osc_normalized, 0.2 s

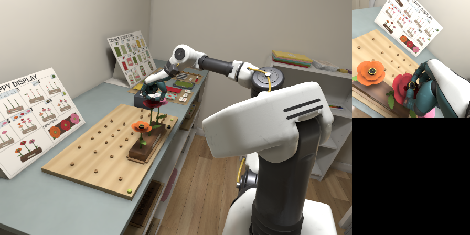R 529 -465 234, 0 1 -100, 97 24 0, 7, tips 17 31 106, 18 62 108, 6 44 66, -10 42 59, -22 41 54. Base. Camera 149 252 618, 31 -82 -49, -91 -41 11

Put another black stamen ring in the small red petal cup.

[-0.001, -0.002, -0.017, 0.000, 0.000, 0.000, 0.92, 0.000, 0.000, 0.000, 0.000, 0.000, 0.000, 0.000, 0.000, 0.000, 0.000, 0.000, 0.000, 0.000, 0.000, 0.000, 0.000, 0.000, 0.000]
